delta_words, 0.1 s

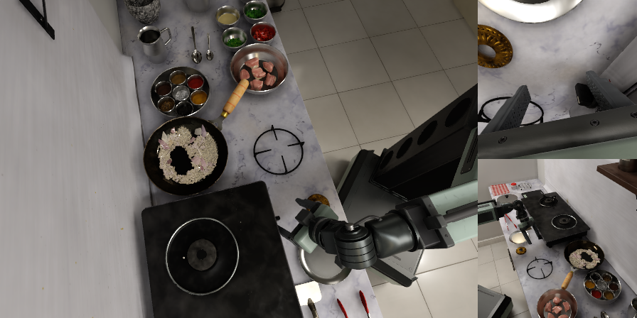R 135 780 110, -32 88 35, -68 5 -73, 86. Camera 1665, -1 94 34, 100 1 0

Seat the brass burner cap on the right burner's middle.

R left 5 down 4 away 2 tipnear 2 ccw 7 tipright 2 open 2
